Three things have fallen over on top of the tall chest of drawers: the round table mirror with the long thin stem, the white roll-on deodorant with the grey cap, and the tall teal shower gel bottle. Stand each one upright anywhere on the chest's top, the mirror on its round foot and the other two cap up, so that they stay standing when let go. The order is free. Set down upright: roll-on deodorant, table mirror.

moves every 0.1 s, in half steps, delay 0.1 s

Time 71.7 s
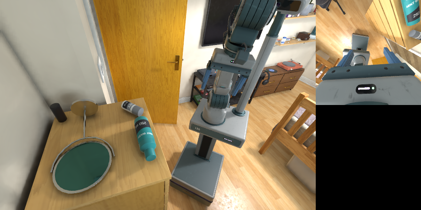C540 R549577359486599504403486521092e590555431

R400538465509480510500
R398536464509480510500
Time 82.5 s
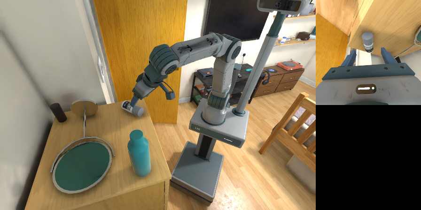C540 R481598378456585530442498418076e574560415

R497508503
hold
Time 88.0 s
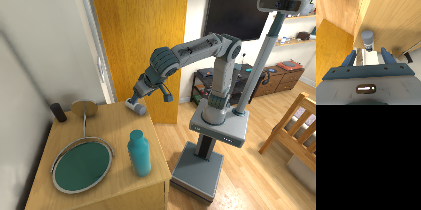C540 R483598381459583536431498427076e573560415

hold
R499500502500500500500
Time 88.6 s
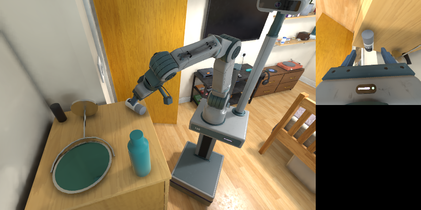C540 R482600382457582538433500426076e573560415

R474546519
R473550523
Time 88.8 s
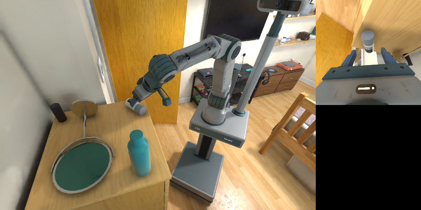C540 R480603383457582538434500425076e573560415

R475548522
R479542519
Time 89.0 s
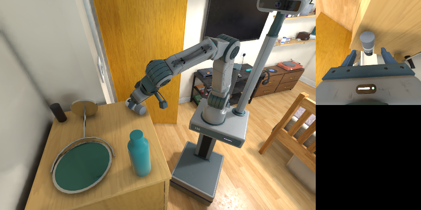C540 R476610386457582538434500425076e572561415

R483532514
R489522510
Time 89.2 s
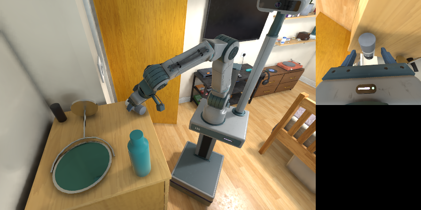C540 R474613388457582538434500425076e571561415

R495512507
hold
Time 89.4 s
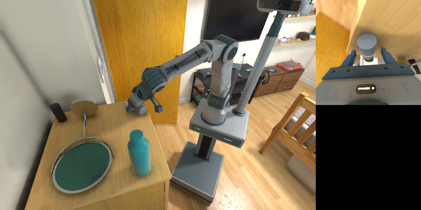C540 R473616389457582538434500425076e570561415

hold
hold
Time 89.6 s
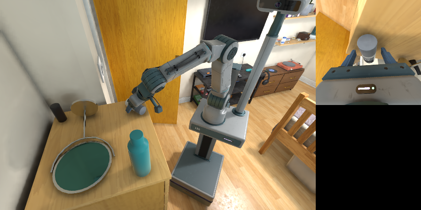C540 R473617389457582538434500425076e570561415

R500498500500498500460
R500500500500498500460
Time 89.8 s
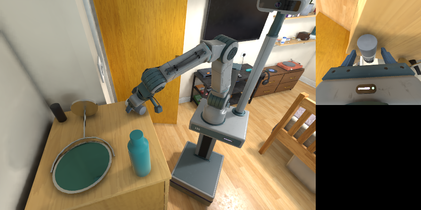C540 R473616389457582538434500425070e570561415

R500500500500500500460
R500500500500500500490
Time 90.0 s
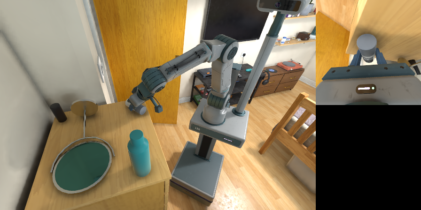C540 R473616389457582538435500424040e571561415

R500490500497502501490
R498472499494506504490
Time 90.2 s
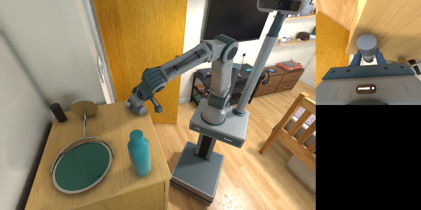C540 R473616389457582538434500424040e571561415

R498462499487514510500
R496466498476522516500
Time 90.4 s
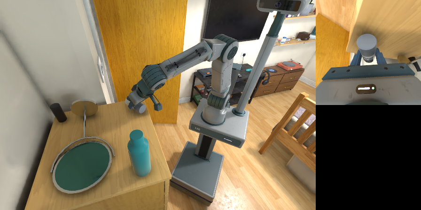C540 R473613389456582536432496427040e571561416

R496474498469528521500
R496480500464534522500
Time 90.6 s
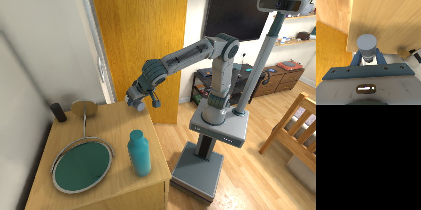C540 R472609389454583532426484434040e572560417

R494484499462536523500
R494488499460538522500
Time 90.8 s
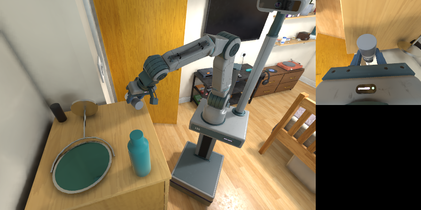C540 R471607389450583526419466452040e575559420

R496488500461538520500
R496486500461538520500
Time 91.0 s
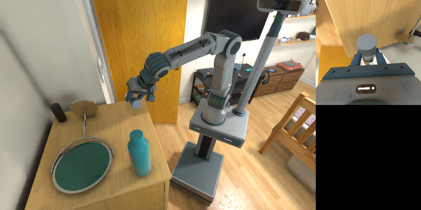C540 R471606389447582521417454470040e576558422

R493488501461538520500
R493488501460538517500
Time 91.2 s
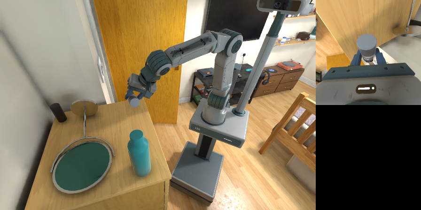C540 R470605389443581517418444489040e578557425

R495488502458538517500
R495488502458538517500
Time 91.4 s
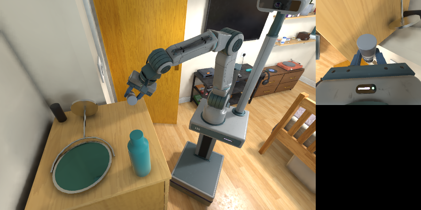C540 R470604389441580514420440505040e579557425

R494490504458538517500
R492490503459538515500
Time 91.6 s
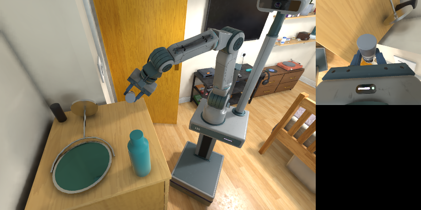C540 R469603389438578510426438526040e580556428

R492492503459538515500
R494492504459538515500
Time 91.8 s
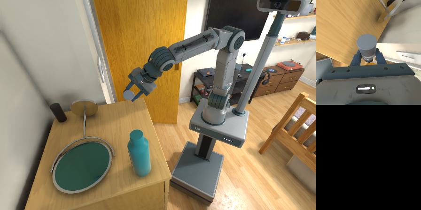C540 R468602390435575507435439545040e581556429

R494492504456536516500
R491494505454536515500
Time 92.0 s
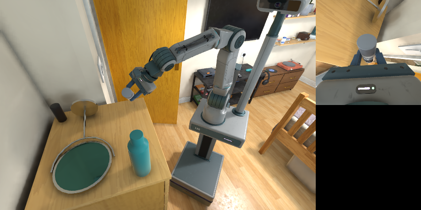C540 R467601390430571504449446567040e583555432

R491496505455536513500
R494498504455536513500
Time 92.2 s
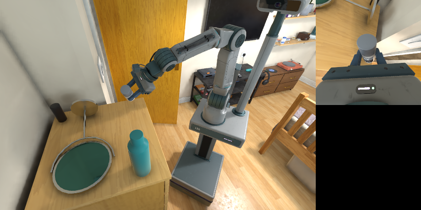C540 R466601391428569502458454578040e584555433

R494502504455534513500
R494504504455532513500
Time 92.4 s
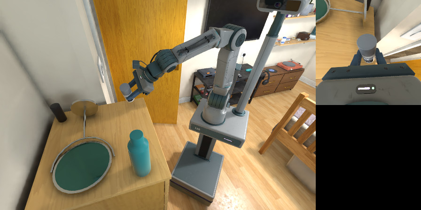C540 R466601391424566501472466590040e585555434

R495508502458530512500
R497512501463526510500
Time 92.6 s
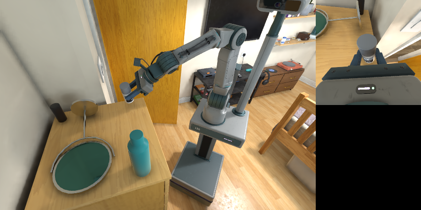C540 R465601392421562499484481597040e586555436

R499518502473520508500
R499522502482512505500
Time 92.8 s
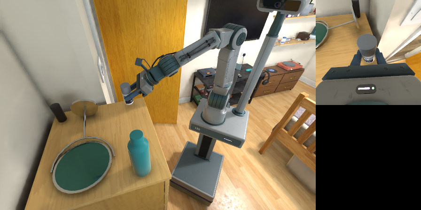C540 R465603392419559499493493600040e586555436

R499518502490506502500
R500510500496504500500
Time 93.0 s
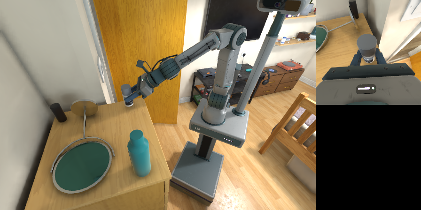C540 R464606392418557498497499600040e586555436

hold
hold
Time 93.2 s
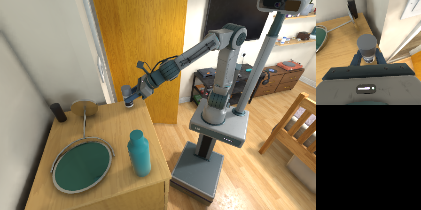C540 R464606392418557499498499600040e586555436

hold
R499500502
R499506502
R500510500
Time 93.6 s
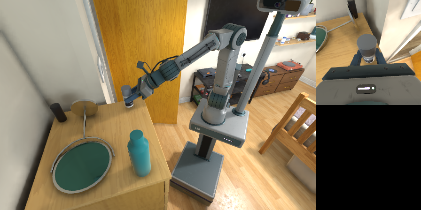C540 R464606392418557499498499600040e586555436

R500512500497500501500
R500512500
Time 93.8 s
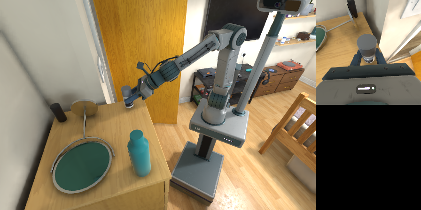C540 R464607392418557499498499600040e586555436

R501510503
R500510500
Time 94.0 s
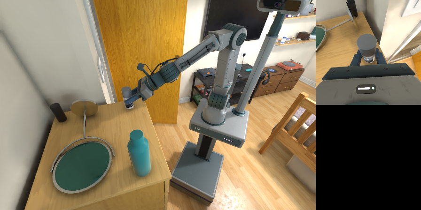C540 R464609392418557498498500600040e586555436

R500510500
R500510500
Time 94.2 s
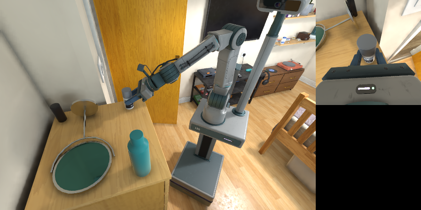C540 R464610392418557498498500600040e585555436

R500500500
hold
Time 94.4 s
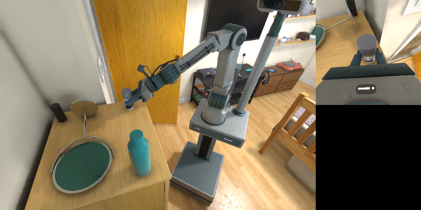C540 R464610392418557498498500600040e586555436

hold
hold
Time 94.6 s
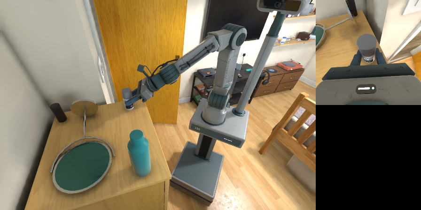C540 R464610392418557498498500600040e585555436

hold
hold
R500500500500500500536
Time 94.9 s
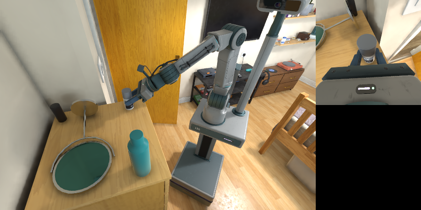C540 R464610392418557498498500600040e585555436

hold
hold
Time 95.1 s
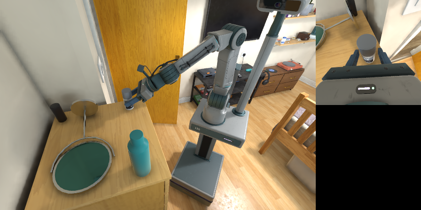C540 R464610392418557498498500600072e585555436

hold
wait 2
R523484501
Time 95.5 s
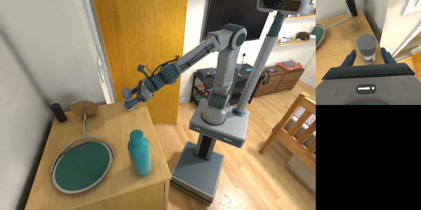C540 R464610392418557498498500600076e585555436

R548466499498502499500
R566448494494508499500
